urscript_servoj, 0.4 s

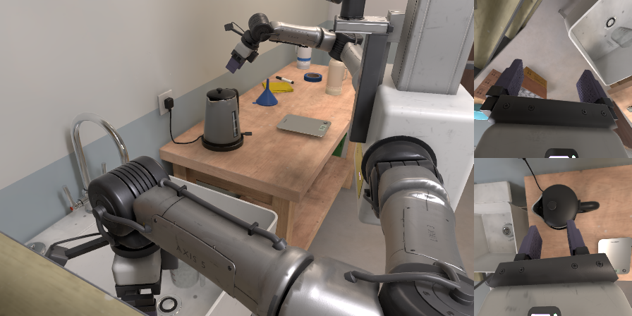R joints 124 78 -109 106 -101 75 38, 524 -489 1219, 55 -10 -83, -16 -99 1, 45. L joints -12 105 20 110 106 -89 -136, 407 486 1181, 4 -2 -100, 34 -94 3, 94. Torso joints 382. Base. Camera 201 786 1603, 20 -83 -51, -97 -24 0
servoj([2.1610, 1.3620, -1.9020, 1.8533, -1.7546, 1.3031, 0.6658]) # right
rq_move(132) # right
servoj([-0.2148, 1.8284, 0.3431, 1.9160, 1.8483, -1.5560, -2.3703]) # left
rq_move(0) # left
set_torso([0.382])
set_base([0.000, 0.000, 0.0000])

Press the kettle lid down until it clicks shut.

servoj([2.1660, 1.3646, -1.8958, 1.8553, -1.7484, 1.3182, 0.6611]) # right
rq_move(1) # right
servoj([-0.2158, 1.8286, 0.3429, 1.9165, 1.8478, -1.5552, -2.3699]) # left
